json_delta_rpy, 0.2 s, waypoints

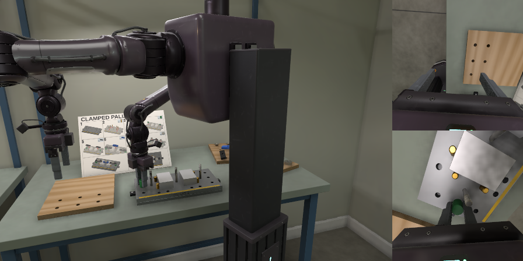R 358 133 47, 0 0 -100, -99 -14 0, 23. L 346 410 194, 0 0 -100, 91 -40 0, 102. Base. Camera -537 547 525, 76 -59 -27, -62 -79 -2

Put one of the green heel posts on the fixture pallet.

{"right": {"position": {"x": 0.2, "y": -0.9, "z": 0.3}, "grip": 0.36}, "left": {"position": {"x": 0.0, "y": -0.2, "z": 0.1}, "rotation": {"roll": 0.1, "pitch": 0.0, "yaw": 0.0}}}
